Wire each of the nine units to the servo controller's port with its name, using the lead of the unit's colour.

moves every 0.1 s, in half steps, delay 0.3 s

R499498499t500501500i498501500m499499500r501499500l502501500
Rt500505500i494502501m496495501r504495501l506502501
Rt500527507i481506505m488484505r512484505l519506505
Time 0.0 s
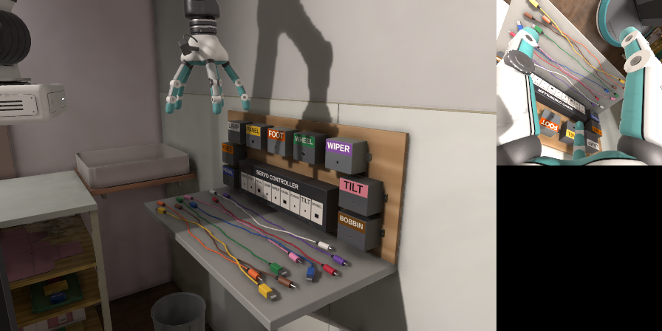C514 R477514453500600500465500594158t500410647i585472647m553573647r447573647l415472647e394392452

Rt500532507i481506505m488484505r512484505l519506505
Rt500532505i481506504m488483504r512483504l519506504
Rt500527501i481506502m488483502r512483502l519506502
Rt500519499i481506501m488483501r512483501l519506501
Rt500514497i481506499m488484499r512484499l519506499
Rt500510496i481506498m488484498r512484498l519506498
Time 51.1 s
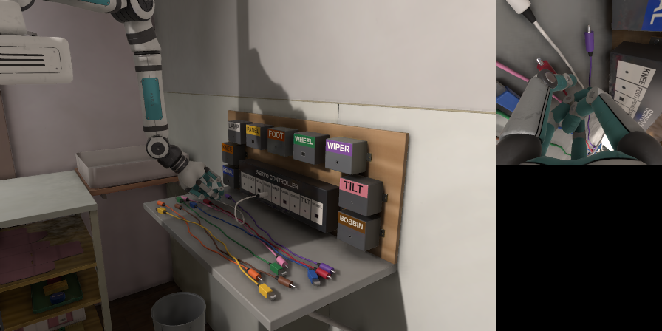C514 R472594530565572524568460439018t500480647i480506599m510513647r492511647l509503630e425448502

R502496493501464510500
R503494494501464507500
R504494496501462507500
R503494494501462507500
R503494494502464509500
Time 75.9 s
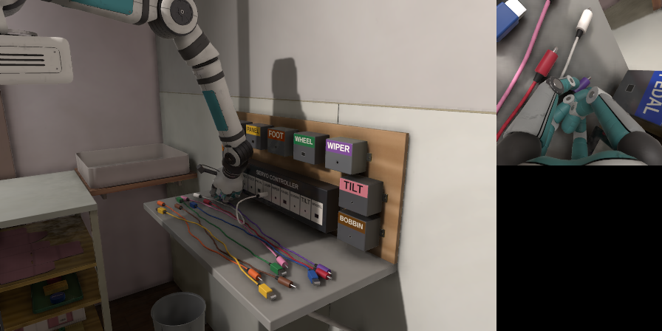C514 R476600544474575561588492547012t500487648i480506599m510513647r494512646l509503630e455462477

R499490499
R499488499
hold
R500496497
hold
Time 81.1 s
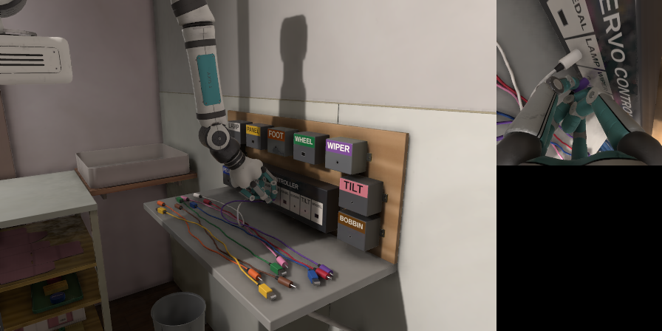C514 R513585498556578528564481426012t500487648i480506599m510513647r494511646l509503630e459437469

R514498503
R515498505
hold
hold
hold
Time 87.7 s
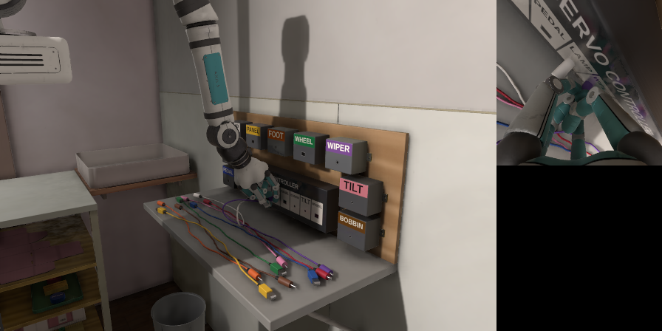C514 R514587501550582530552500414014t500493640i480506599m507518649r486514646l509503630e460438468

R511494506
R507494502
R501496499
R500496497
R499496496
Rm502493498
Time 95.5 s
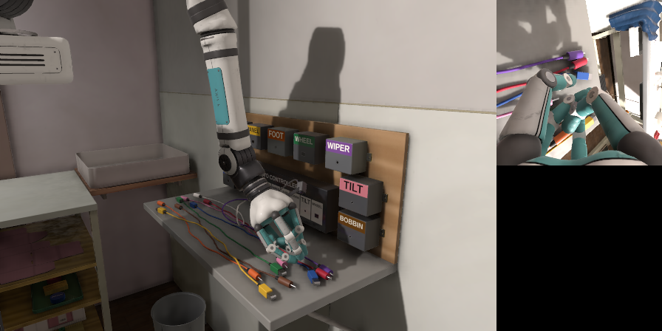C514 R526592424552575459447491416019t500480647i480506599m509513647r491512647l509503630e471446444

R542502481518514505500
R548504481522516507500
R543508479521514508500
R536512483518512505500
R523516490511508503500
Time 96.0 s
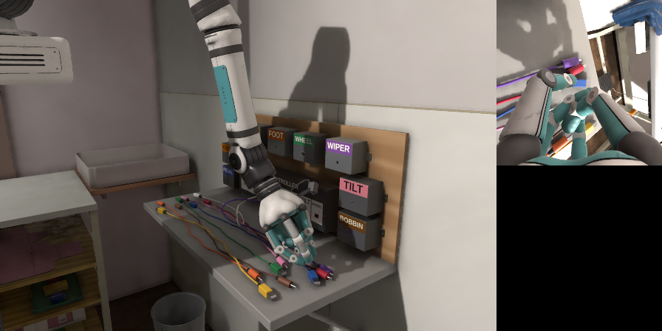C514 R533593421547580463440498420019t500480647i480506599m509513647r491512647l509503630e472445437

R509516495
R494512497503500500500
R483506496501500499500r501500500
R478504496r498501501
R473504497t500501500r495503503
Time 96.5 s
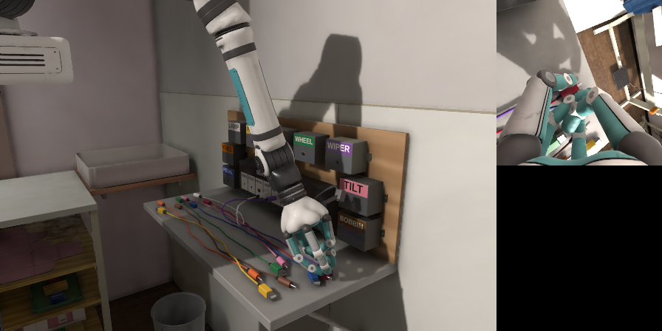C514 R540597418541586469434504425017t500480647i480506599m509513647r492511646l509503630e473450432

R469506496t500502499r493505504
R469506496t500503499r491506504
R473506495t500503498r488509505
R479504495t500499500r485511507
Rt500499500r484512507
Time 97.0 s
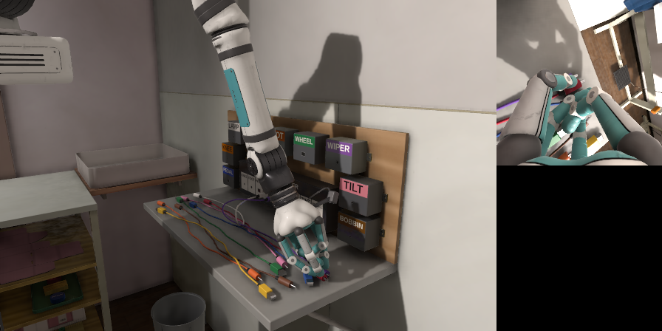C514 R535597417542586470434505425014t500481646i480506599m509513647r495508645l509503630e473448432

R490506498t500500498r484511507
Rt500503496r483511507
Rt500502498
hold
R492502500t500502498
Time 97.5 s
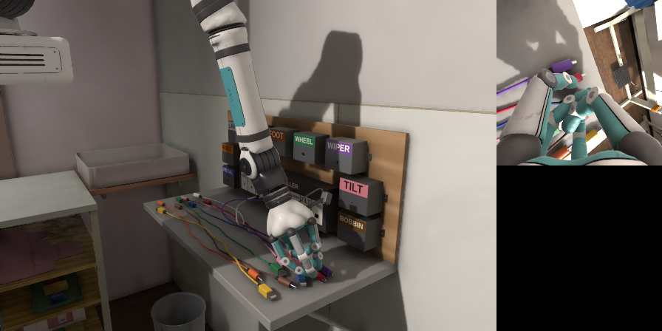C514 R532597417542586469434505425013t500483644i480506599m509513647r494508645l509503630e473447432

R490492501t500503497
R490482507496500498500t500503497r483512507
R488476519486500497500t500502498r487511506
R484476530478498496500r496506503
R483484535476498495500r506500499
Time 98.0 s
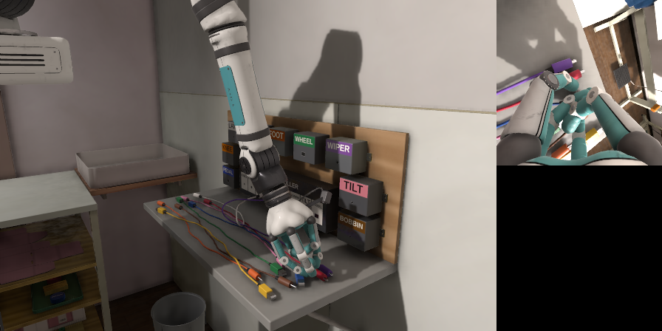C514 R532596417541586469434505425016t500486640i480506599m509513647r487513648l509503630e473445433

R484494530479500495500t500498501
R489498524483500496500t500494506
R492498515489500497500t500492507
Rt500494506
R497498500
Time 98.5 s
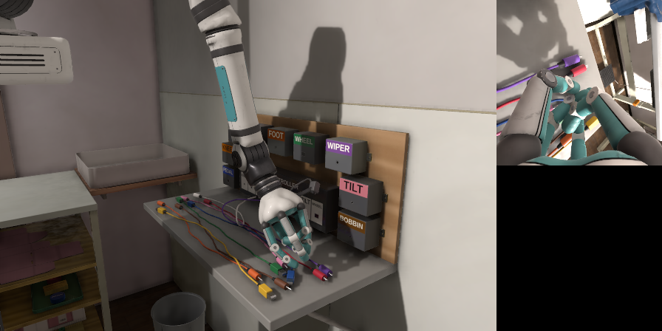C514 R528592425545577455435493424020t500487639i480506599m509513647r485519651l509503630e470447446

R499498499
hold
hold
Rr499502500
Rr504495497
Rr506493497
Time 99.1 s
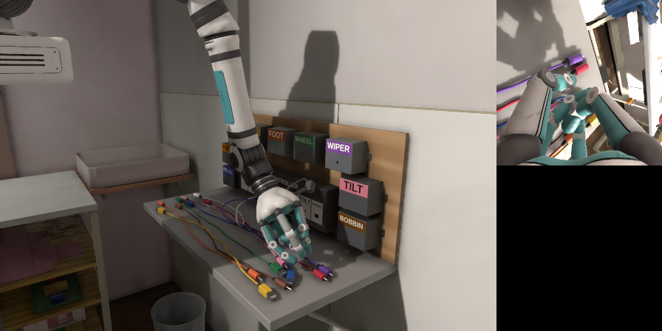C514 R528592426545575452435491425024t500480647i480506599m509513647r485519650l509503630e470447447

Rr506493497
hold
hold
hold
hold
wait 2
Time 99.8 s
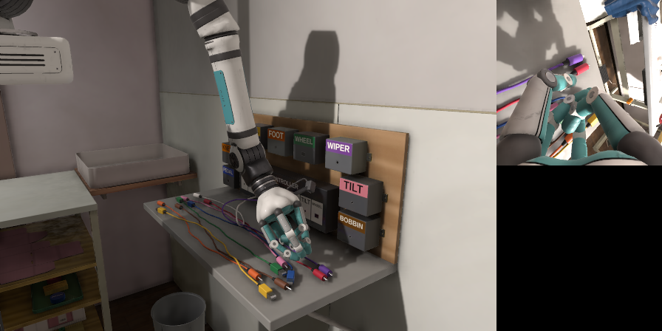C514 R528592426545575452435491425018t500480647i480506599m509513647r491512647l509503630e470447447

R509502483510504502500
R520506466520508504500
R525512456527512505500
R522518459528512504500
R514520471520508504500
R503520486510504502500
R495512494
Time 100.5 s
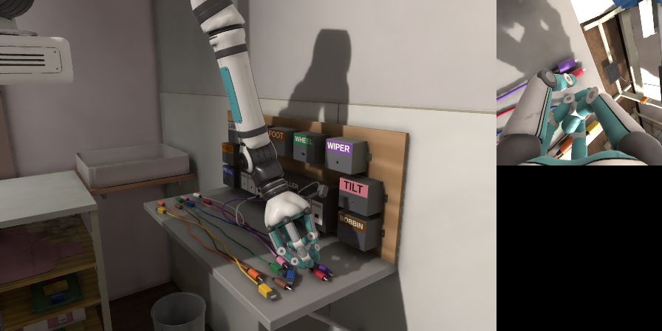C514 R532595418540584462429502429018t500480647i480506599m509513647r491512647l509503630e472447436

R486504497
R483500496
R486500497t500502499
Rt500503498
R494500500t500504497
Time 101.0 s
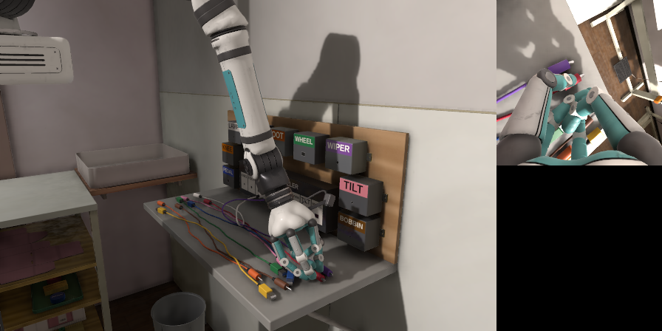C514 R532598416539586465428505431018t500480647i480506599m509513647r492511647l509503630e473449433

Rt500504497r499501500
Rr498501500
Rt500499501r497502500
R497492500t500496503r495503501
R497480503t500495503r494504502
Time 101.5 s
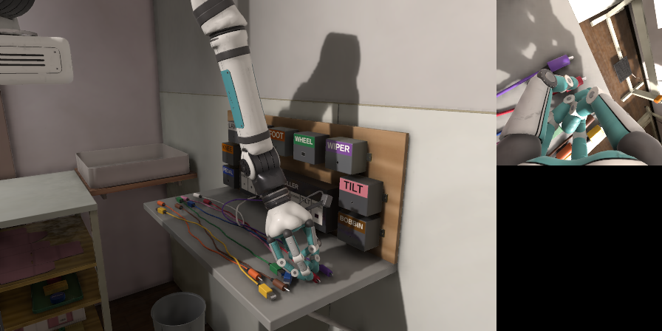C514 R531598416539586465428504431014t500484643i480506599m509513647r493511646l509503630e473448433

R495472513493500498500t500498501r496502502
R490472525482500498500t500501500r501500501
R484480533476500498500r503498500
R484486536478498496500t500501500r504498499
R486494529482498498500t500499501
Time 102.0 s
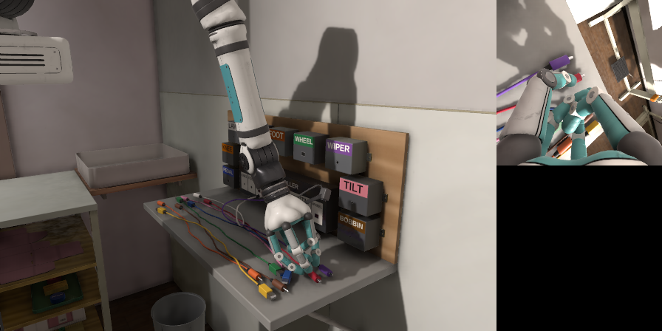C514 R530594419539583460428501430020t500480646i480506599m509514647r488514648l509503630e472445438

R489500521485500498500
R492500512490500498500
hold
hold
hold
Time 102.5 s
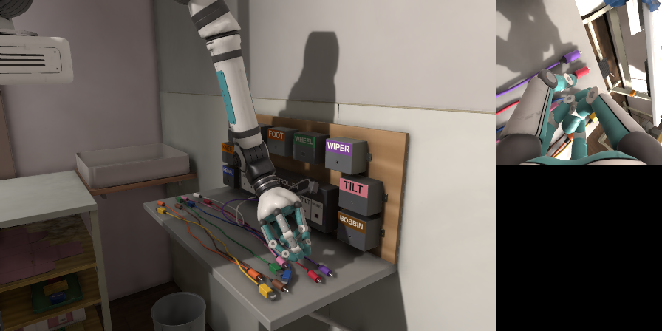C514 R527592426541575448429491430018t500480647i480506599m509513647r491512647l509503630e470448448

hold
R508504490500506500500
R516508480501510499500
R520516474501514499500
R520520474501514499500
R514522479501510499500
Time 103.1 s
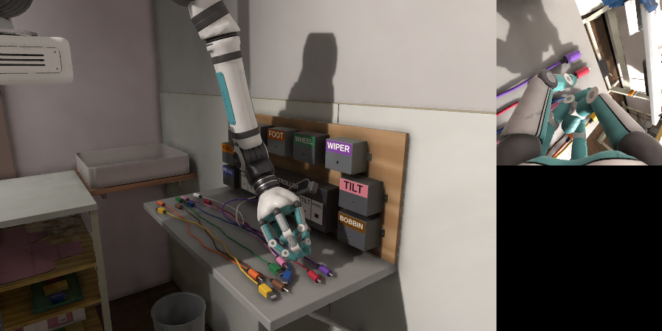C514 R528593425540575447427491432018t500480647i480506599m509513647r492512647l509503630e470450447

R509520486500506497500
R503518492499504499500
R502512496
R499508499r498500501
Rr494501502
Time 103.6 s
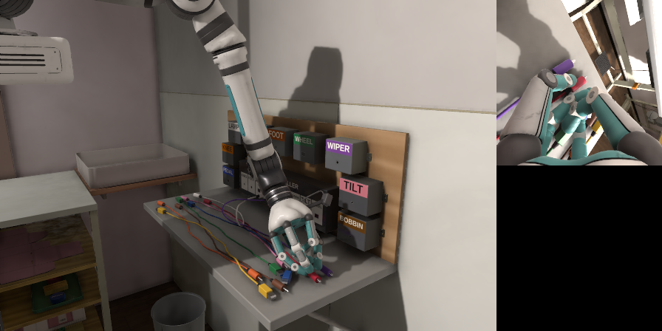C514 R532598419536575444421492440018t500480647i480506599m509513647r492512647l509503630e471458444

Rr491502503
Rr490503503
Rt500500499r491503503
Rt500501499
Rr492504503
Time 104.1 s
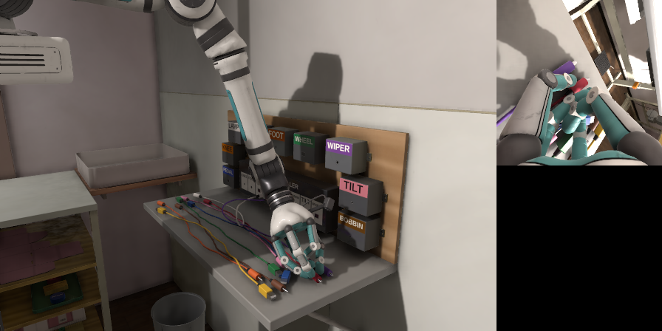C514 R532600419535575443420492440017t500480647i480506599m509514647r493510646l509503630e471459444

hold
Rt500504502r497503502
Rt500505501r505493496
Rt500506500
Rt500510497r505494496
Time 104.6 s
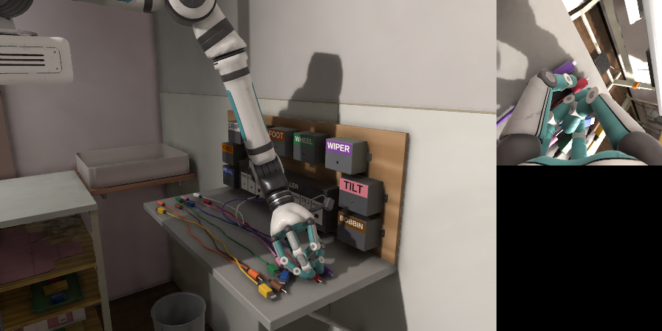C514 R533599419535574443420492440017t500481646i480506599m509514647r491510646l509503630e471459444

Rt500511495
Rr503494496
Rt500508496
Rr502491495
hold
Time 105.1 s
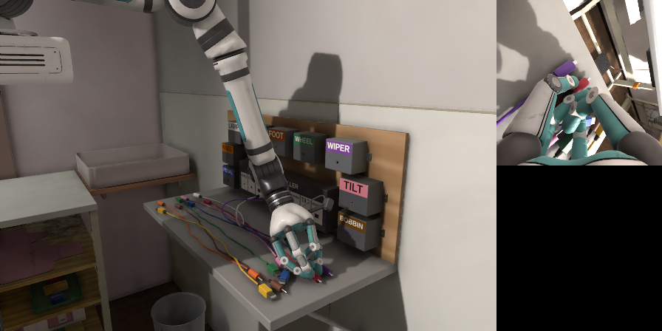C514 R532600419535574443420492440012t500486648i480506599m509514647r495511646l509503630e471459444

hold
R499476501500496500500
R497452506500492500500
R494430517500484500500
R486422526499474501500
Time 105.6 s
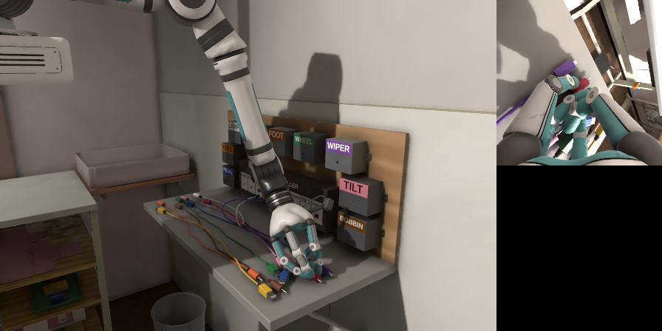C514 R532599419535575444421492440012t500486648i480506599m509514647r495510645l509503630e471458444

R477420543497466500500
R468426557496464501500
R460434569496464501500
R456444576496464501500
R452456581497462503500
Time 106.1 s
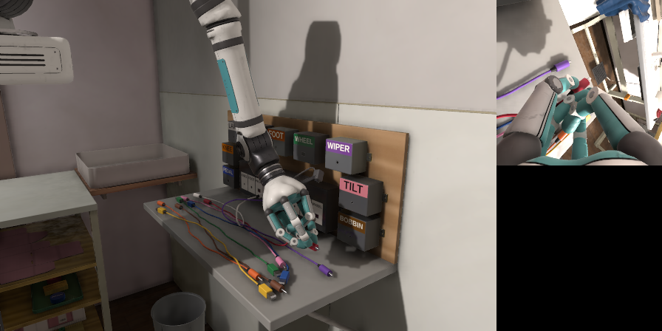C514 R529581427547574452436491423012t500486648i480506599m509514647r495510645l509503630e468435449

R451464583499462501500
R450470584497462500500
R450476584497464500500
R448480585497464503500
R448484585497462503500
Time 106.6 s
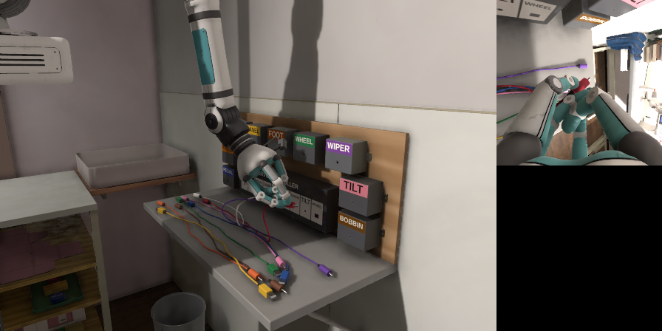C514 R518568450560573469467488407012t500486648i480506599m509514647r495510645l509503630e458422460

R448488585499462501500
R449490587499462501500
R451494588497462500500
R454498589497462500500
R456504589497462503500
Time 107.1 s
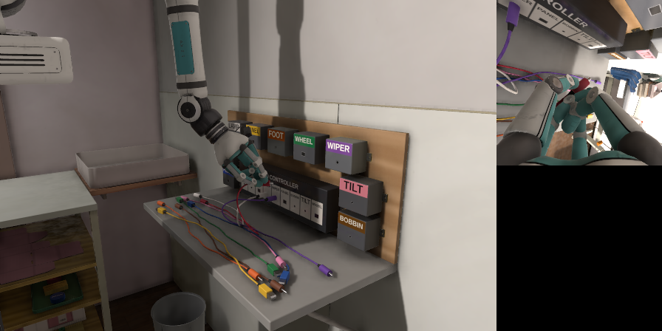C514 R504563475567573489501484401012t500486648i480506599m509514647r495510645l509503630e448416472

R459510589497462503500
R462520589499462501500
R469528588499462501500
R479538578499464501500
R488546567499468501500
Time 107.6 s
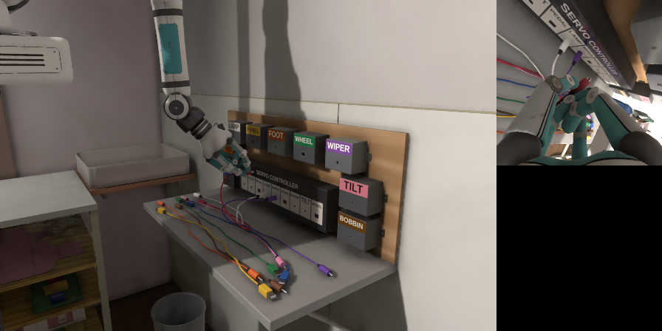C514 R493565501566574510535481408012t500486648i480506599m509514647r495510645l509503630e439419483

R499552552499472501500
R507552537499474501500
R512544522499480501500
R512536513501486501500
R508526506501492501500
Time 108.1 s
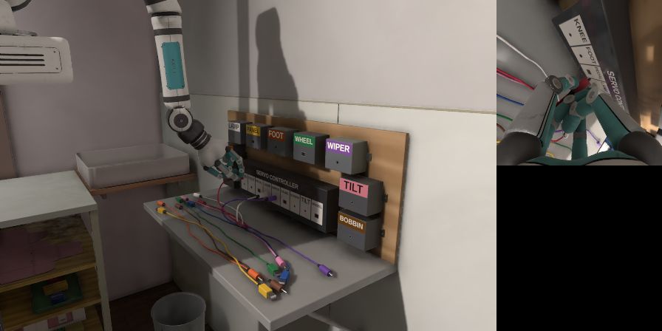C514 R489577520560575528561479424012t500486648i480506599m509514647r495510645l509503630e440431488

R506516503
R503506500
hold
hold
hold
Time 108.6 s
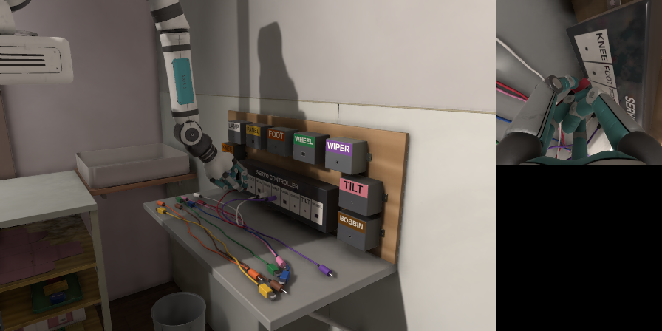C514 R492585524557576533568480430012t500486648i480506599m509514647r495510645l509503630e443438488

hold
hold
R500498497
hold
hold
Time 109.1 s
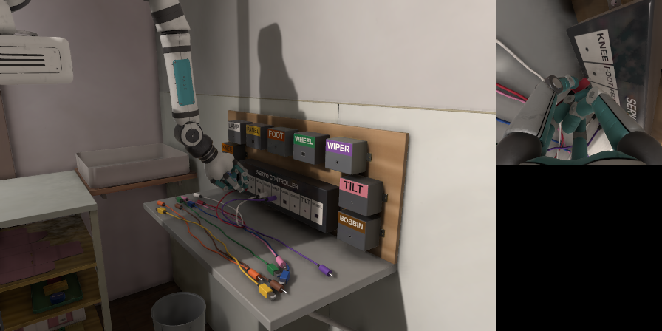C514 R492585524557576533568480430012t500486648i480506599m509514647r495510645l509503630e443438488

R506492503497496506500
R510488508494492511500
R511490506
R510498502
R507502499500498500500
R504502496
R503500497503496497500
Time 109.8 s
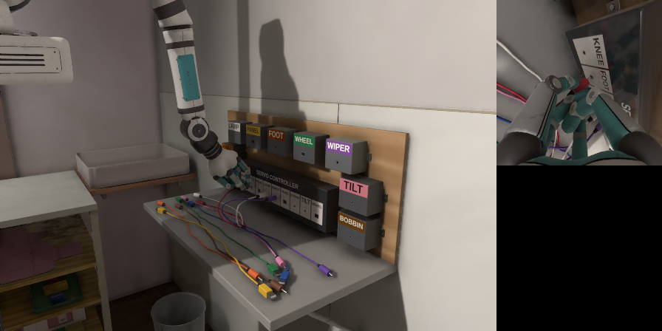C514 R493584525552579533571481433012t500486648i480506599m509514647r495510645l509503630e444436486

R501498499505492493500
R506496500503498497500
R508496503497506506500
hold
hold
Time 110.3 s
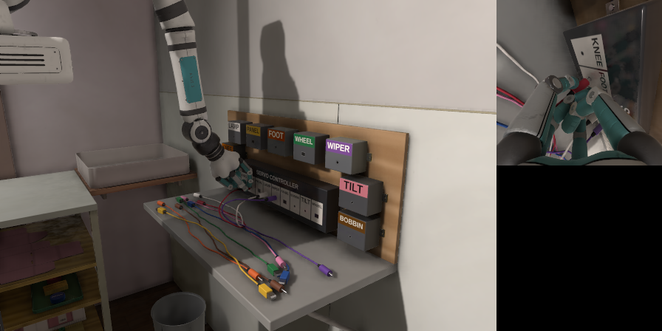C514 R495585526552577536574480435012t500486648i480506599m509514647r494510645l509503630e445437485

R503496500
hold
hold
hold
R507496502
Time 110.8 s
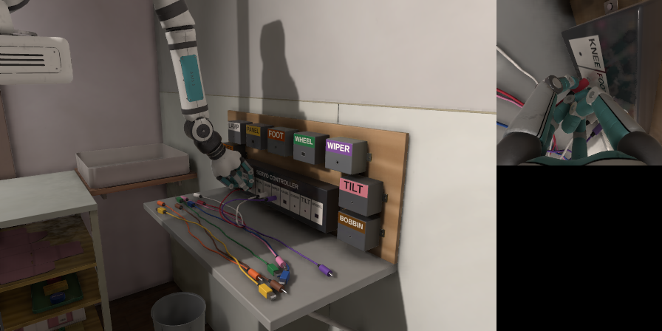C514 R495585526551580533572481433012t500486648i480506599m509514647r494510645l509503630e445437485

R510496505
R513496505
R513498505
R513498505
hold
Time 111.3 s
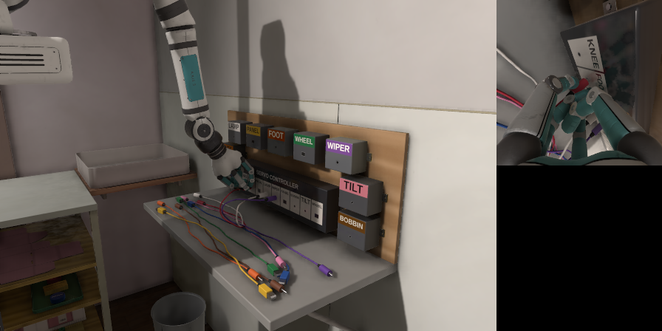C514 R496585526551580533572481434012t500486648i480506599m509514647r494510645l509503630e445437485

R511496503501502499500
hold
hold
R501496501
R496496498
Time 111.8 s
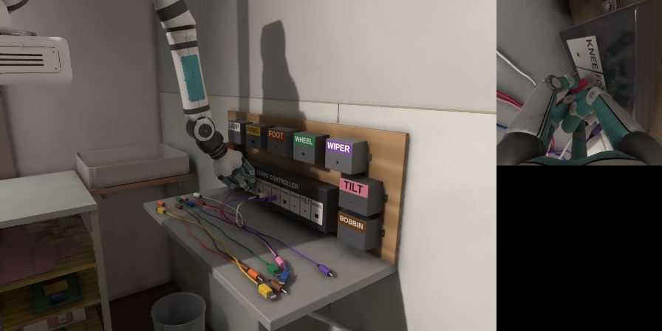C514 R496585526550580532572481433013t500485648i480506599m509514647r493509645l509503630e445437485

R497496497
hold
hold
Rt500493501m503503500r498503500
hold
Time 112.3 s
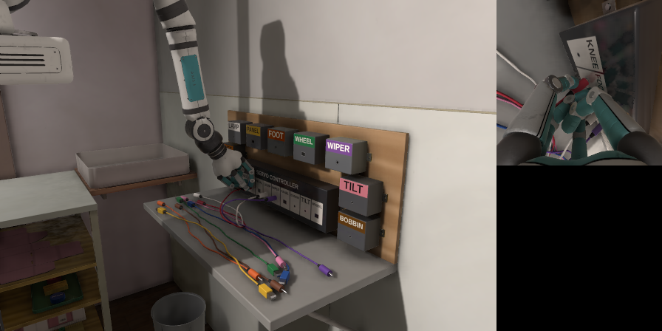C514 R496585526551580533572481433013t500485648i480506599m509514647r494509645l509503630e445437486

Rt500493501r497503500
Rt500493501m501501500r497503500
Rt500494500m501501500r497503500
Rt500497499m501501500r498503500
Rt500502498r498504500
